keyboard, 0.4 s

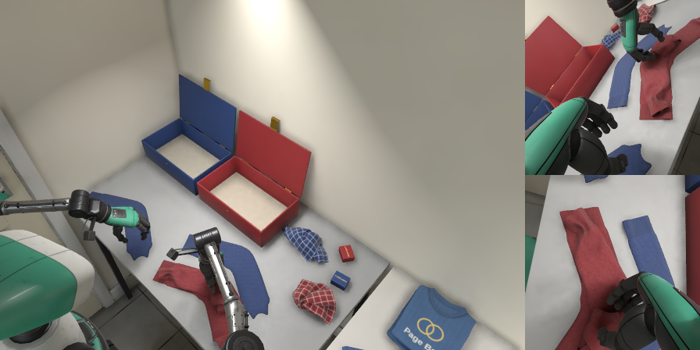R -172 1153 625, 16 85 -50, -25 52 81, 36, tips 15 21 124, 21 72 125, 4 73 125, -12 73 122, -28 74 109. L -423 1081 750, 0 100 1, -96 1 -28, 40, tips 15 -20 124, 21 -75 126, 4 -75 125, -12 -75 122, -28 -77 109. Base. Camera 1205, -1 73 69, 100 1 0

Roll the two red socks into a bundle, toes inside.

R> d1 r28 w2 i2 j1 L> x1
